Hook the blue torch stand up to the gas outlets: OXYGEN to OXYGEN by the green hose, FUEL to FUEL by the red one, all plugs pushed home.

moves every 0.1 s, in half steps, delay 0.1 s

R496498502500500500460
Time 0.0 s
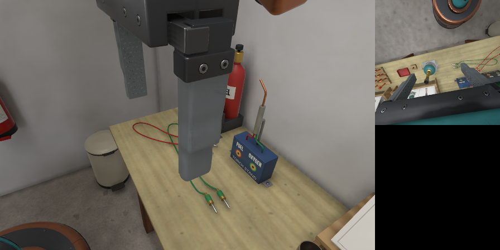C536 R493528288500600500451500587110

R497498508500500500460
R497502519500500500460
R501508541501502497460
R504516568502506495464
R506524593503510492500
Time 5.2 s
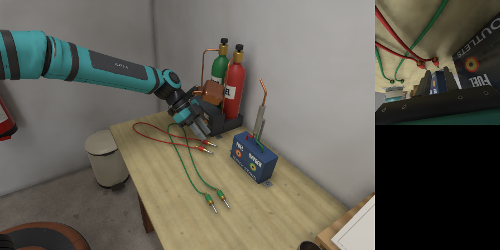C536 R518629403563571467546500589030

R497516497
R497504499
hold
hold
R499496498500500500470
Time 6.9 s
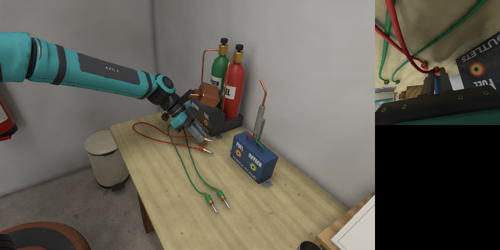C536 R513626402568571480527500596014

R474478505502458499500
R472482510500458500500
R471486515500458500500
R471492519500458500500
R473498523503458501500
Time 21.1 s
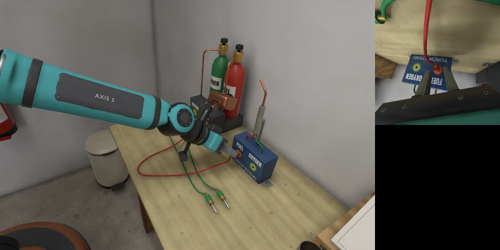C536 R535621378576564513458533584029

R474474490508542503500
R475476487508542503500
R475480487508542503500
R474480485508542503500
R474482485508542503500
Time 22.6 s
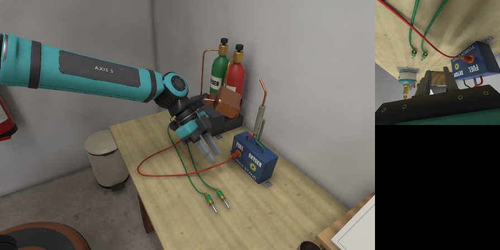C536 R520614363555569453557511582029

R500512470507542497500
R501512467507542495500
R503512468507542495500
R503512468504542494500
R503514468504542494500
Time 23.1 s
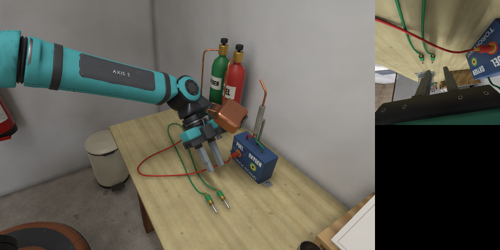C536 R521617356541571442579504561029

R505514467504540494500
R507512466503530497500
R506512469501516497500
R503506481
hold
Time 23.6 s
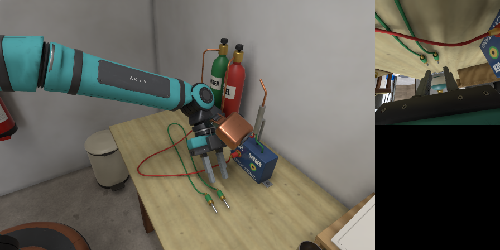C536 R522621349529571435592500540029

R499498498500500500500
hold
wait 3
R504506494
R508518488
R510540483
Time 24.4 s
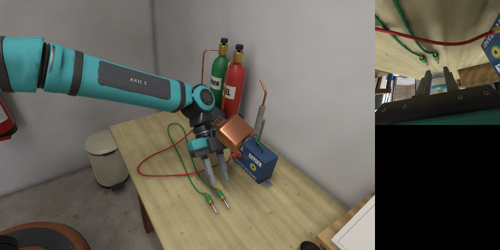C536 R523622348529571435592500540029

R508554483
R504552489
R501536497
R498516501500500500500
hold
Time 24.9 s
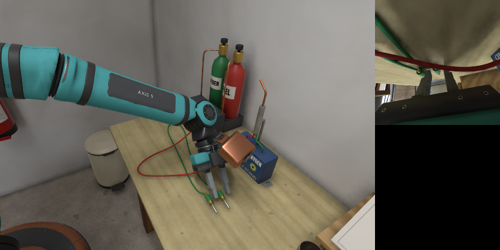C536 R525633345528571435592500540029

hold
R499498498
hold
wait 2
R498496501500500500470
hold
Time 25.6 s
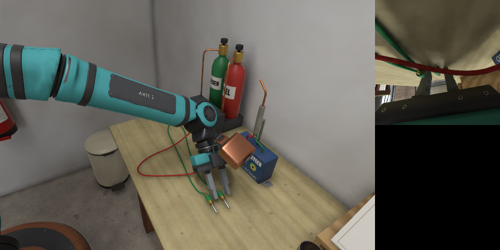C536 R525633345528571435592500540029

hold
hold
hold
R497494499
R496486502
R495474509
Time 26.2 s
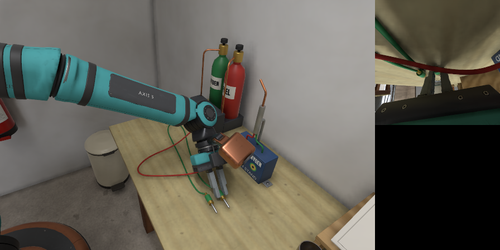C536 R525633345528571435592500540014

R490454522500492500500
R485436535500484500500
R477434547500472500500
R472446556500464500500
R469464564500458500500
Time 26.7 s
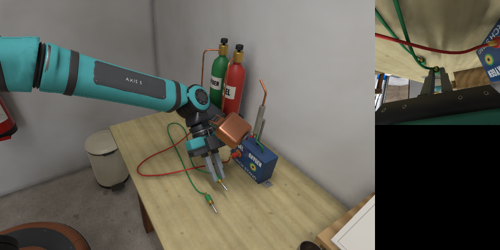C536 R521620354538571440584501554014

R466478567502458499500
R465488570502458499500
R463494571502458499500
R461498571502458499500
R461500571502458499500
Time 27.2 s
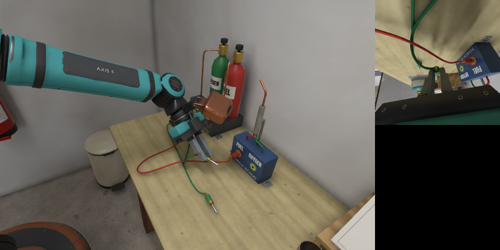C536 R513618371556570456561501579014

R461500571503458501500
R463500571503458501500
R464498572503456501500
R464500572502456499500
R461500571502458499500
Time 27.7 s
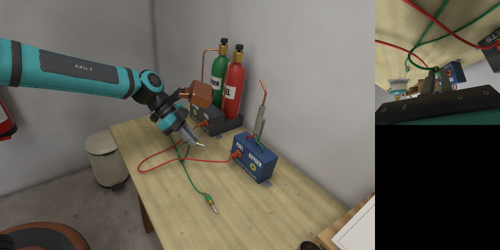C536 R506618386566571476534501594014

R461500571502458499500
R461498571501458502500
R461498571501456502500
R461498571503456501500
R461500571503458501500
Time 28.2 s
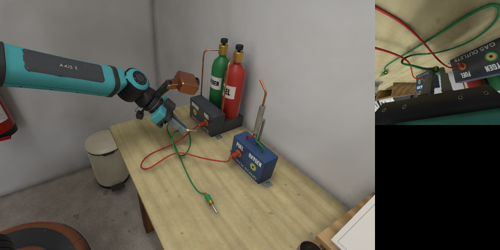C536 R497618404571571499500501600014

R462500573503458501500
R464500572503458501500
R471504574503456501500
R483510575502458499500
R504520575502464499500
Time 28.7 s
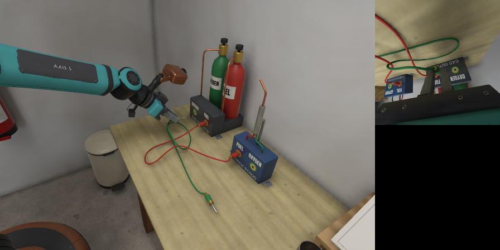C536 R489619421566571524465501594014

R523528568501472502500
R530528548501484502500
R527520527
hold
hold
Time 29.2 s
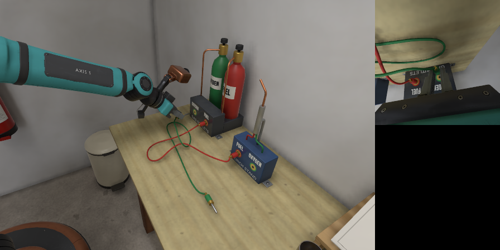C536 R494624434561571534451500587014

hold
R500498500
R500498500
hold
hold
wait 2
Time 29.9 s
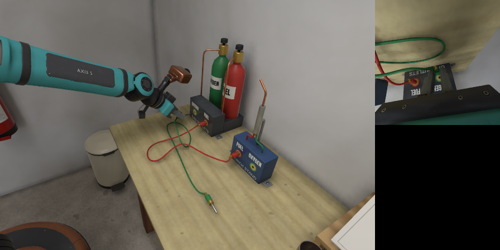C536 R494625434561571534451500587014

hold
R500498496
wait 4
R500496500
R511492504
R522490510
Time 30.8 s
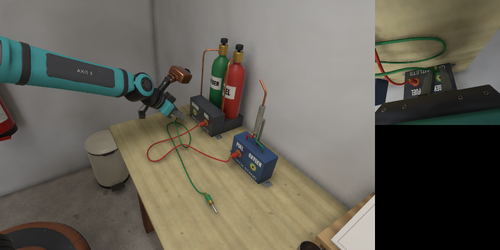C536 R494625434562571534451500587014

R528492514
R528494514500502500500
R525496513
R526496515
R523496514
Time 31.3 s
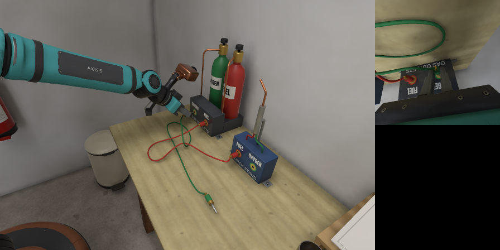C536 R501624437561571534452500588014

R523496512
R520496511
R520496511
R517496508
R512496508
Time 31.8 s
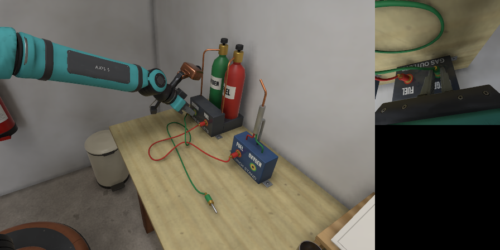C536 R505624439561572533452500588014

R509496505
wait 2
R500496500
R494496496
hold
R494496496
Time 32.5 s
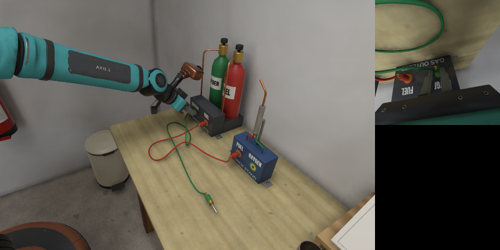C536 R505624439561571534452500588014

R494496496
hold
hold
R494496496500500500516
R497496497
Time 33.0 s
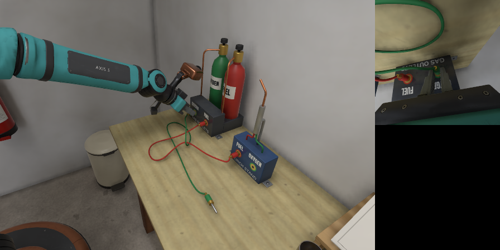C536 R505624439562571534452500588014

hold
R499498498
R493492494
R484482489
R473466479500506500500
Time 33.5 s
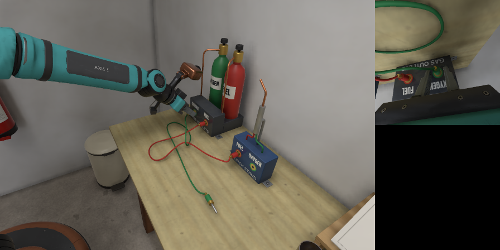C536 R504623439562571534452500588030

R462454469500514500500
R460448454500524500500
R464450442500534500500
R477462432500540500500
R487474425500542500500
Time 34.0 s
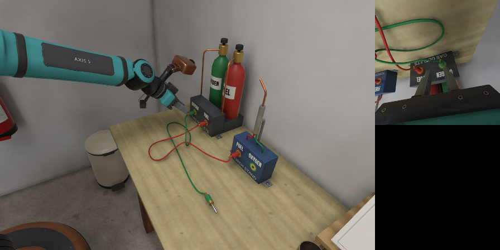C536 R496614431566571525464500593030

R500486421500544500500
R509496420500544500500
R517504418498544501500
R519508419498544501500
R520510421498544501500
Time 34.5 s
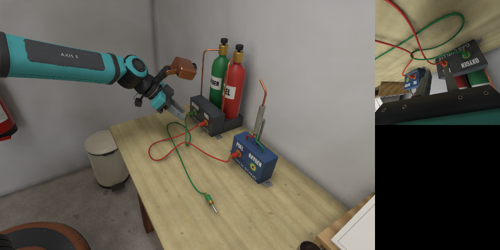C536 R497611411570571499502499600030

R520510421499542498500
R522510421499542498500
R521510419497544499500
R520510421498544501500
R520510421498544501500
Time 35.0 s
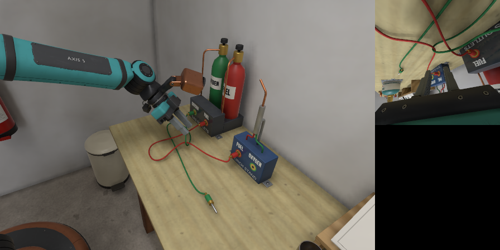C536 R501614393566571475536499593030

R520510421498544501500
R520510421498544501500
R520512421498542501500
R520510421498542501500
R520510421498544501500
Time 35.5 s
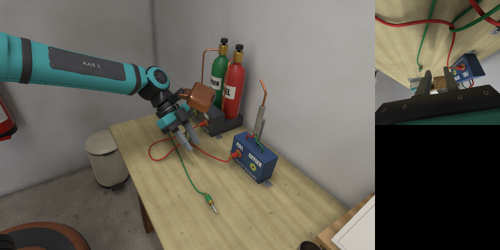C536 R506617376555571456563500578030

R520510421500544500500
R520512421498544501500
R520510421498542501500
R521510419498536501500
R521512419498528501500
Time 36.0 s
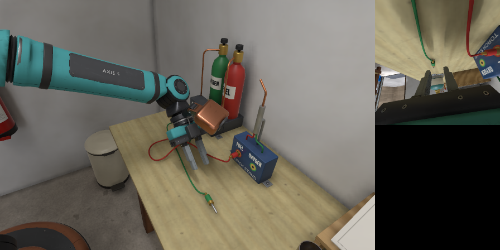C536 R511619356534571439587500549030

R515508434500516500500
R509504457
R504500479499502498500
hold
hold
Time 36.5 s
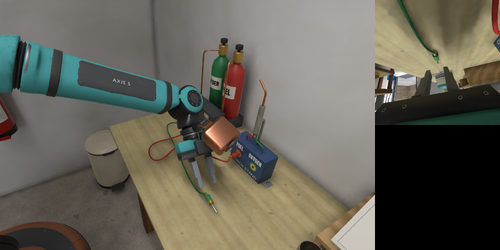C536 R514621345528571436592500540030

hold
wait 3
R502508495
R505520487
R508540483498500501500
R508554483
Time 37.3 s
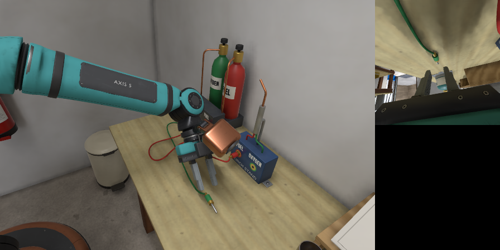C536 R515624343528571435592500540030

R504550489
R500536496
R497516499
hold
hold
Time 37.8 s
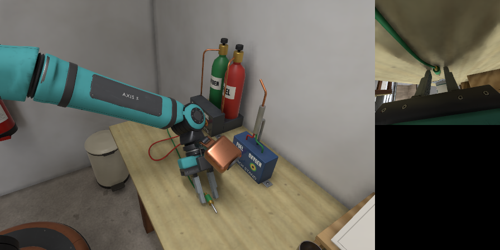C536 R516633342528570435592500540030

hold
R498498501500502500470
R498496501
hold
hold
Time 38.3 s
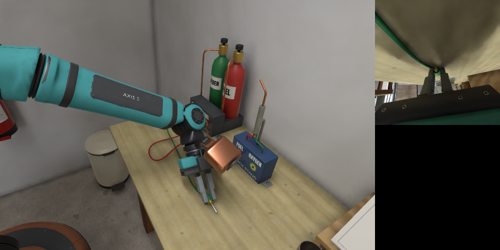C536 R516633342527570435592500539014

hold
R500496500
R500486500500498500500
R503476501502494499500
R503468503503482497500
R504466505504468494500
